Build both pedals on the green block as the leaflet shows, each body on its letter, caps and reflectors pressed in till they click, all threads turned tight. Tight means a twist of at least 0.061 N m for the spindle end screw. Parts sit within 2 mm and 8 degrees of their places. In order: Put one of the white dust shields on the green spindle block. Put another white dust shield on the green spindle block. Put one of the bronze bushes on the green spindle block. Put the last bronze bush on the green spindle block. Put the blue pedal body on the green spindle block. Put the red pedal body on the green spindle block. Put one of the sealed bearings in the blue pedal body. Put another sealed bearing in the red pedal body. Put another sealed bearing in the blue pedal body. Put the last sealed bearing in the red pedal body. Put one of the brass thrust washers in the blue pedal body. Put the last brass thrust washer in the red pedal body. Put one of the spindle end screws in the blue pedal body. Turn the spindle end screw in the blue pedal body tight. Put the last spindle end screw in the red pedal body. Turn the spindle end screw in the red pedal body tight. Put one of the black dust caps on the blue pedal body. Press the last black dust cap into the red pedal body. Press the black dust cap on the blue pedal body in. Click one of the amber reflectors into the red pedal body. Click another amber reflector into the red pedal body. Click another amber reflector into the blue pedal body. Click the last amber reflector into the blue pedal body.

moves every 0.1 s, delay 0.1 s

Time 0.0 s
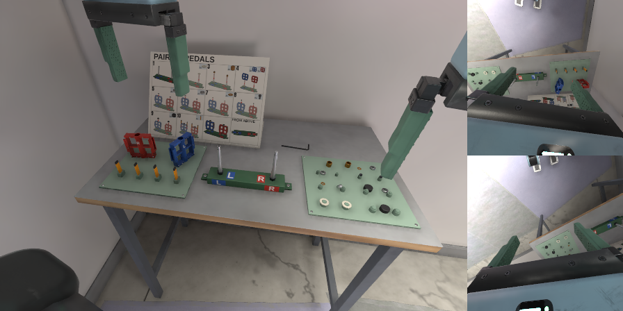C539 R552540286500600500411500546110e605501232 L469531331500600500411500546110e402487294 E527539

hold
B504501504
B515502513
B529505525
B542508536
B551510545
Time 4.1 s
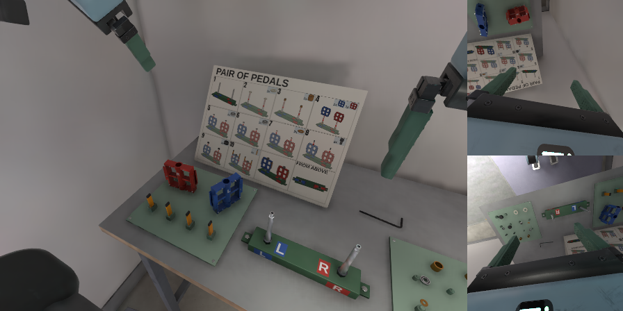C539 R552540286500600500411500546110e605501232 L454522356507577564430458558110e385493284 E527539

L494478515524513506500e482514490
L496475512525514508500e482515491
L499473508526515509500e483517492
L502471504527515510500e483518492
L505471500527515510500e484519493
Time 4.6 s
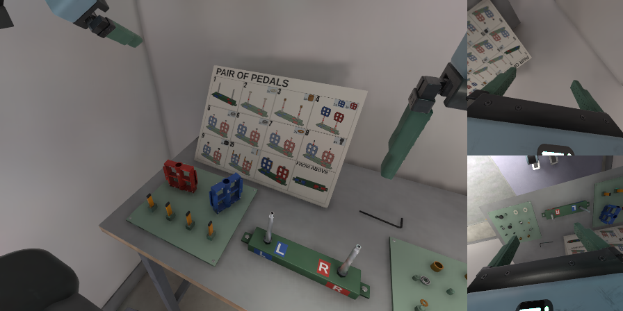C539 R552540286500600500411500546110e605501232 L451508362520542589452425546110e375501279 E527539

L508469496528516511500e484522495
L510468492530516511500e485524496
L513469487531516511500e486526498
L515470483531517511500e487527499
L516473480531517511500e489528501
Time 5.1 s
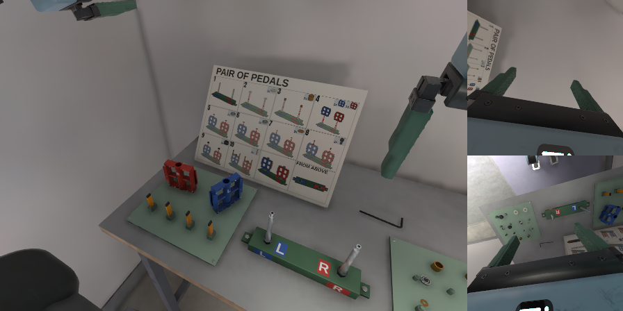C539 R552540286500600500411500546110e605501232 L457491358543498590480402507110e367512276 E527539

L516477478531517511500e491530504
L517483476531517511500e493530506
L518490476529517511500e495528508
L519499477527517512500
L519506477526517513500
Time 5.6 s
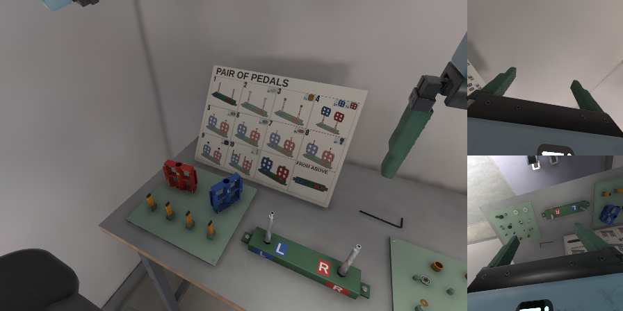C539 R552540286500600500411500546110e605501232 L466482346572466561495410456110e363527278 E527539

L521514475525516514500
L523521474524516515500
L524527474524516517500
L524534474524516518500
L523540475523517519500
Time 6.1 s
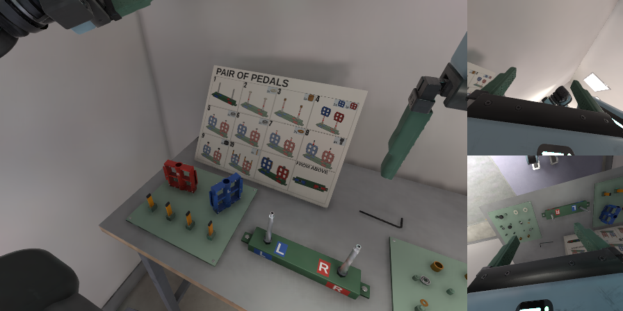C539 R552540286500600500411500546110e605501232 L477493332594472520498439421110e364539285 E527539

Re500501500 L520545476523517520500e511513519
L518549479523516521500e511508518
L516555478524517524500e512504519
Re499499500 L512557483522516524500e513502518
L506555489520515523500e512500517
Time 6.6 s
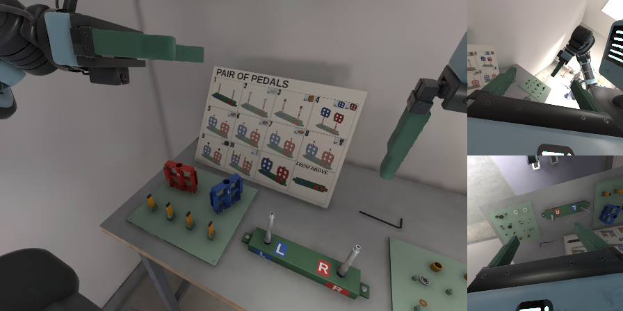C539 R552540287500600500411500546110e605501232 L487519321599509485488475404110e370545295 E527539

L502553492520515523500e513498517
L497551496519514524500e514496516
L493548500518513524500e513495515
L489545504516512524500e513495514
L486540507515511524500e513492514
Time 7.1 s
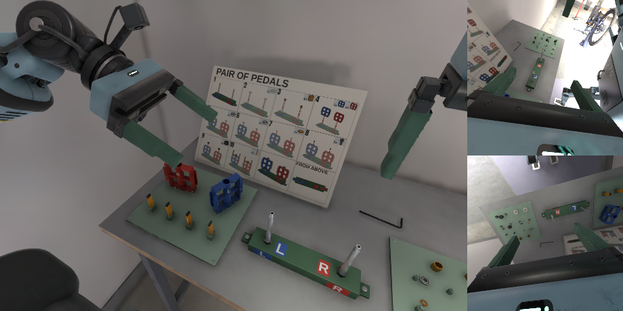C539 R552540286500600500411500546110e605501232 L486546318578556473468500405110e377543303 E527539

L483535510515510523500e512490512
L481530511514509522500e511492510
Re500499499 L480525513512508521500e511491508
L479521514511507520500e510490507
L479516515511506519500e509490506
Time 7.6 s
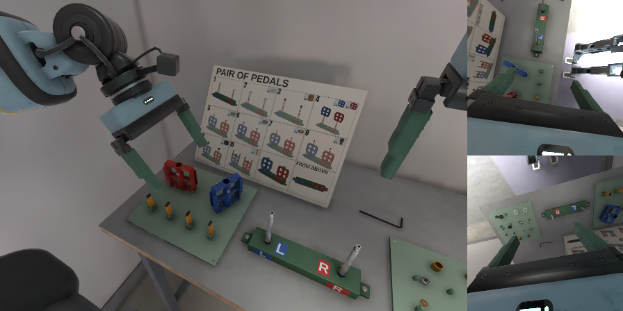C539 R552540286500600500411500546110e605500232 L477563324544588481450506413110e383539309 E527539

L479511514510505518500e508490505
L481508513508504516500e508492505
L482506512507503514500e507493504
L484503511506502513500e505493503
L486502510505502511500e504493502
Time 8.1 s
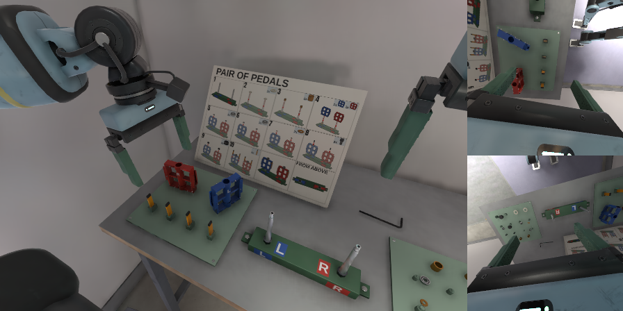C539 R552540287500600500411500546110e605501232 L466569331514599493442503419110e387534312 E527539

L489501508504501509500
L491500506504501507500
L494499504503501505500
L496499503
L498500501500500501500
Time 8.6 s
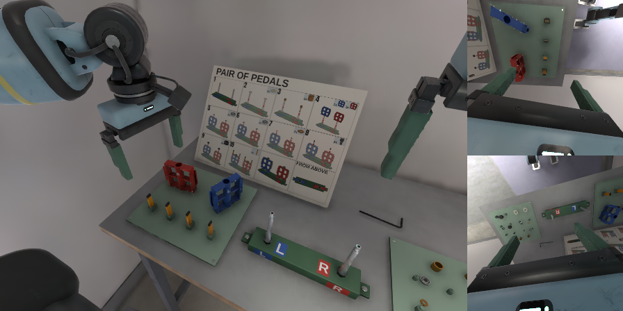C539 R552540286500600500411500546110e605500232 L461569335501600500440500420110e389532313 E527539

L499500500500500501500
hold
L501500500
R500500500500500500460
R505503498499503501460
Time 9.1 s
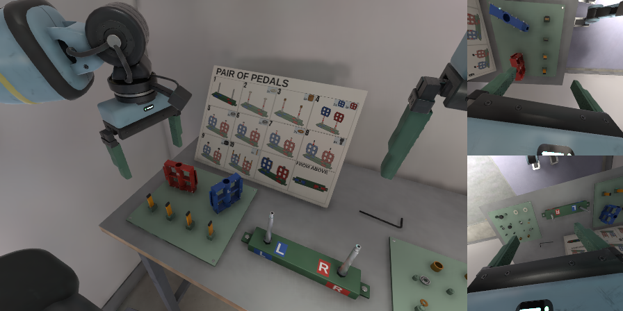C539 R552540286500600500411500546110e605500232 L461569335500600500440500420110e390532313 E527539

R512507496498507503460
R523513493497513505460
R532518489495518507460
R539522487494522508473
R541524487494524509500
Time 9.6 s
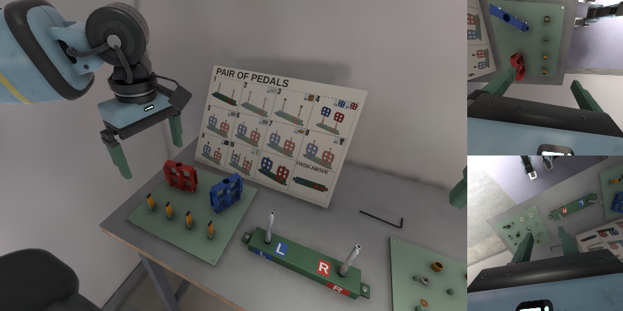C539 R564546283491599495424496565041e612506226 L461569335500600500440500420110e390532313 E527539

R542524487494524509500e525522468
R542524487494524509500e522521466
R541523488494524509500e519522468
R541523488493524509500e516523470
R541524489494524509500e513521471
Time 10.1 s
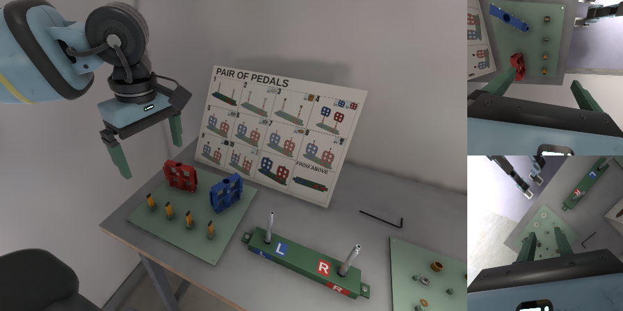C539 R586559276471595492461495592036e626518209 L461569335500600500440500420110e390532313 E527539

R540526489495525509500
R537529491497525509500
R534534492499524510500
R532537494501524510500
R531538495502524510500
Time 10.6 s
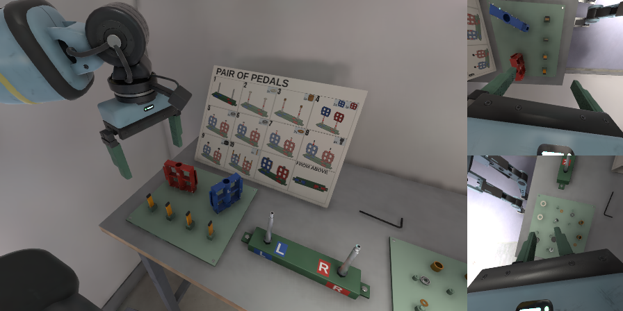C539 R607575270452588505507499600036e632531192 L461569335500600500440500420110e390532313 E527539

R529536495502523510500
R526533496502521509500
R519525497501516506500
R512516498501510504500
R506507500501505502500
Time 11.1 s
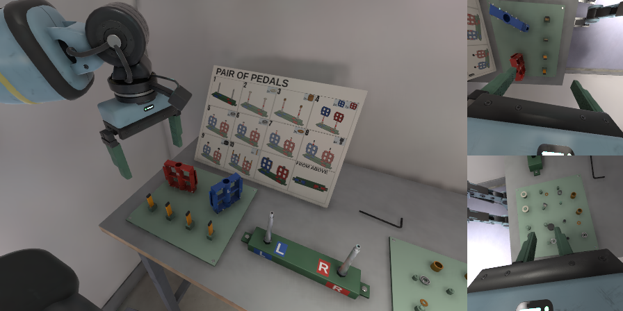C539 R620592268445579526543500590036e632541179 L461569335500600500440500420110e390532313 E527539

R502503500
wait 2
E499501
E485512
E458533
E427557
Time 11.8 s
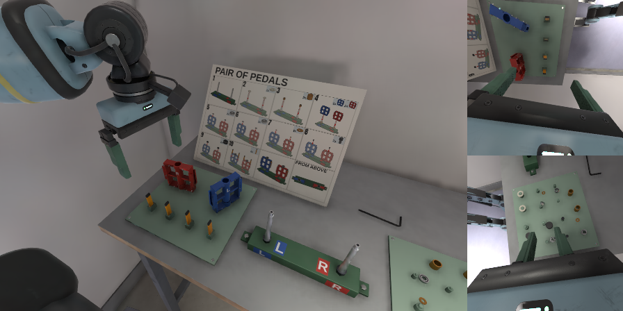C539 R620593270445579527544500590036e633542180 L460569335500600500441500419110e389531311 E526539

E408572
E411571
E436552
hold
hold
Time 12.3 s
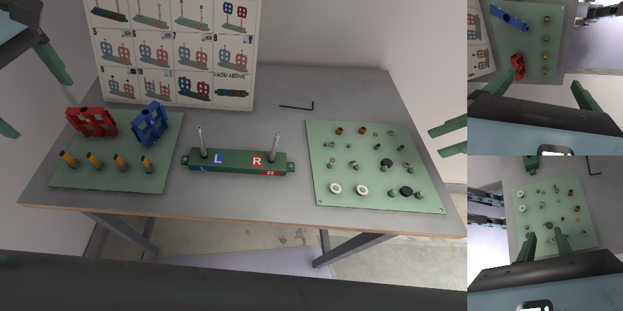C558 R594587319438579503505500600036e641536241 L421563314500600500478500402110e365525265 E503558

hold
hold
hold
hold
R494503496500500498500
R486507492500500496500
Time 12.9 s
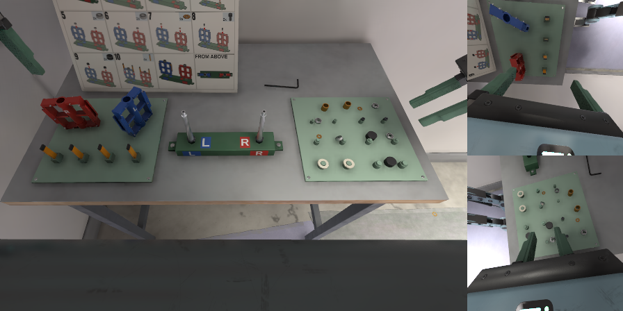C560 R590587324439579500500500600036e641535249 L417562311500600500483500401110e364525259 E500560

R477512487500500494500e501497499
R468516482500500491500e500496500
R463519478500500490500e499496504
R461520477500500489500e496498509
R463519479500500490500e494498515
